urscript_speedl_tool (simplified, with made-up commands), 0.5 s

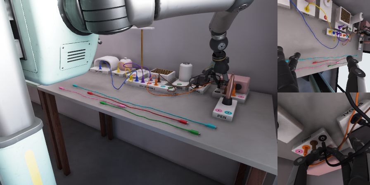R 426 320 880, 29 92 27, -44 -12 89, 4, tips 0 -10 143, 23 78 144, 0 12 146, -23 77 145. L -275 156 1055, 56 83 1, 73 -48 -48, 126, tips 0 74 145, 23 -103 129, 0 -73 147, -23 -103 129. Base. Camera 1180, 0 39 92, 100 1 0

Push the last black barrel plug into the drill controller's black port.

right: speedl(in_tool([0.014, -0.003, 0.026, 0.00, 0.02, 0.00]), a=5)
right: rq_move(255)
right: set_thumb([0.000, 0.000, 0.000])
right: set_index([0.000, 0.000, 0.000])
right: set_middle([0.000, 0.000, 0.000])
right: set_ring([0.000, 0.000, 0.000])
left: speedl(in_tool([0.000, -0.001, 0.000, 0.00, 0.00, 0.00]), a=5)
left: rq_move(66)
left: set_thumb([0.000, -0.024, 0.001])
left: set_index([0.000, 0.000, 0.000])
left: set_middle([0.000, 0.035, 0.001])
left: set_ring([0.000, 0.000, 0.000])
set_base([0.000, 0.000, 0.000])
